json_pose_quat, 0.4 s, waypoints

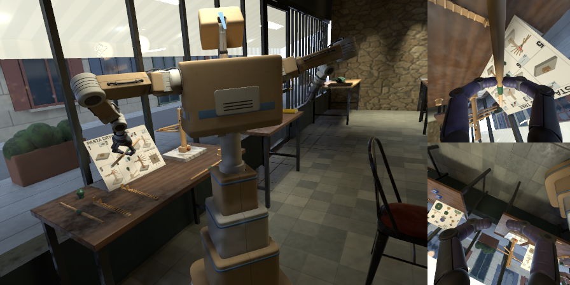R 243 -587 337, 53 16 -84, -72 60 -35, 23, tips 0 -20 130, 0 19 130. L 234 488 201, 60 3 -80, 33 90 28, 6, tips 0 13 129, 0 -9 131. Base. Camera -1088 383 582, 93 -26 -28, -29 -95 -8
{"right": {"position": [0.243, -0.587, 0.337], "rotation": [0.282, -0.445, 0.848, -0.056], "gripper": 0.023, "thumb": [0.000, -0.020, 0.130], "index": [0.000, 0.019, 0.130]}, "left": {"position": [0.234, 0.488, 0.201], "rotation": [0.303, 0.203, 0.927, 0.083], "gripper": 0.006, "thumb": [0.000, 0.013, 0.129], "index": [0.000, -0.009, 0.131]}, "base": [0.000, 0.000, 0.000]}

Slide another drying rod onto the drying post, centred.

{"right": {"position": [0.244, -0.586, 0.337], "rotation": [0.282, -0.446, 0.848, -0.054], "thumb": [0.000, -0.021, 0.130], "index": [0.000, 0.019, 0.131]}, "left": {"position": [0.307, 0.416, 0.210], "rotation": [0.291, 0.297, 0.906, 0.082], "gripper": 0.000, "thumb": [0.000, 0.007, 0.125], "index": [0.000, 0.001, 0.124]}}
